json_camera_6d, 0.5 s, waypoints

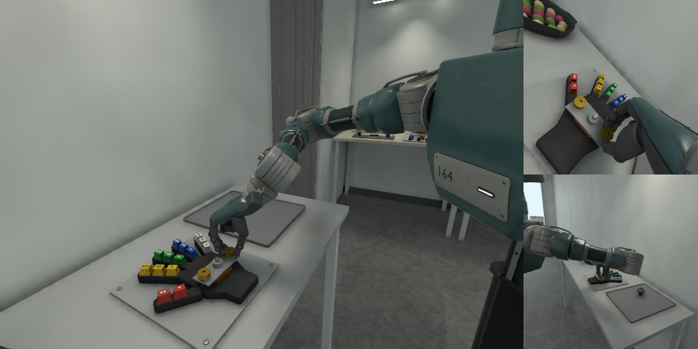R -75 170 582, -1 95 32, -97 -9 24, 16, tips 13 29 124, 25 59 125, 6 61 124, -10 40 63, -21 39 57. Base. Camera 407, -3 -95 -31
{"arm": {"position": [-0.075, 0.170, 0.582], "rotation": [-0.254, 0.312, -0.915, -0.967, -0.091, 0.238], "gripper": 0.016, "thumb": [0.013, 0.029, 0.124], "index": [0.025, 0.059, 0.125], "middle": [0.006, 0.061, 0.124], "ring": [-0.010, 0.040, 0.063], "little": [-0.021, 0.039, 0.057]}, "base": [0.000, 0.000, 0.000]}

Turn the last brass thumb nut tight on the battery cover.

{"arm": {"position": [-0.078, 0.170, 0.584], "rotation": [-0.519, 0.287, -0.805, -0.855, -0.178, 0.487], "gripper": 0.000, "thumb": [0.020, 0.056, 0.114], "index": [0.021, 0.045, 0.121], "middle": [0.006, 0.050, 0.120], "ring": [-0.010, 0.040, 0.059], "little": [-0.021, 0.040, 0.054]}, "base": [0.000, 0.000, 0.000]}
